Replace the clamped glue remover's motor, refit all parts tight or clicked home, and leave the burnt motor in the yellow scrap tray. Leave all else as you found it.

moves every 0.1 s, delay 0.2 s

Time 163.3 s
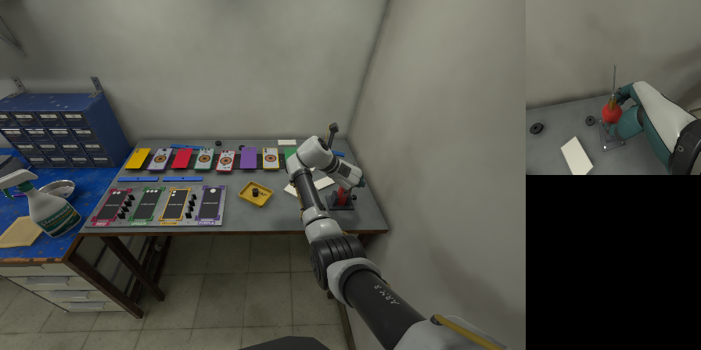C544 R574640391528584546586500448032t513523624i524570625m506572625r490543556l478542551e538612304 E487542

R500498497500507500500t514544480i495477492
Rt515542482i495478493m498474489
Rt516540483i495479493m497475489
Rt516538485i496480493m497476490
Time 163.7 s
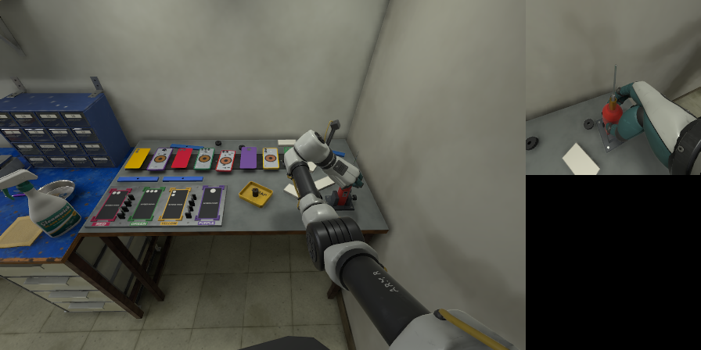C544 R574640391535584541575501434032t510525623i525569625m508573626r490543556l478542551e536605309 E487542

Rt517536486i496481494m498477491
Rm499478491
Rt517535487i497482494
Rt515528491i497485495m499482493
Rt506511498i499494499m500493498
Rt500499500i500501500m501501500
Rt500498500i500503500m500503500
Rt500497500i499505500m500506500
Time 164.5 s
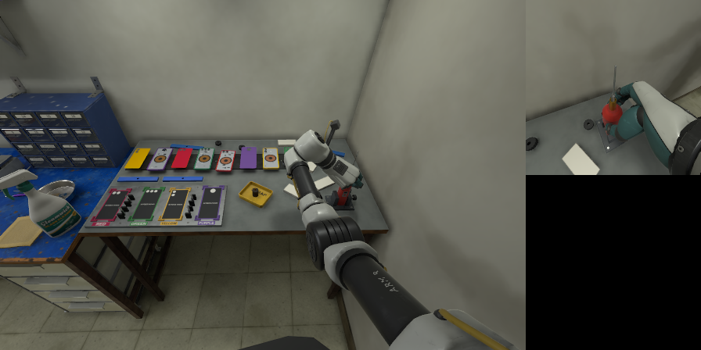C544 R574640391536584541575501433034t510523624i525570626m506573626r490543556l478542551e536605309 E487542

Rt503493500i499509500m500507500r500498503l500500502
Rt505493500i499505499m500502499r500498506l500499503
Rt505496500m500499499r500498506l501497504
Rt503500501i500499500r500500503l501498505
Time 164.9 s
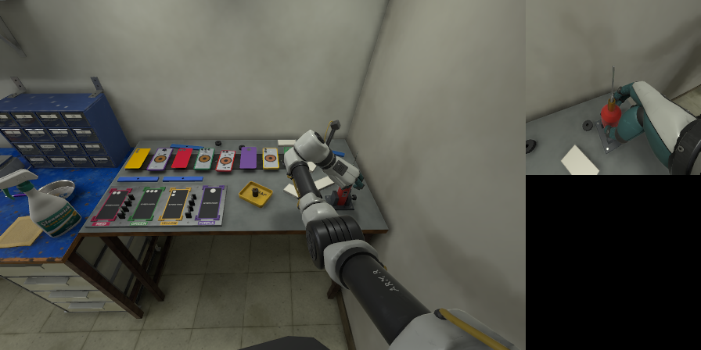C544 R575640391536584540574500432047t511517624i524577626m507580626r490541558l478542552e536605310 E487542

Rt501502501r500500502l500500503
Rr500500502l500500503
Rr500500502
Rt500501500r500500502
R499498498t500496500i500505500m500504500r500500502l500500501
